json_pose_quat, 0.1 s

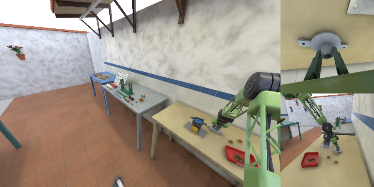R 1014 19 28, 43 1 -90, -2 100 0, 31. Base. Camera 16 247 740, 74 51 -43, 57 -82 0
{"arm": {"position": [1.014, 0.019, 0.028], "rotation": [0.220, -0.012, 0.975, 0.003], "gripper": 0.031}, "base": [0.000, 0.000, 0.000]}

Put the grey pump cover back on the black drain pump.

{"arm": {"position": [1.014, 0.020, 0.028], "gripper": 0.025}}
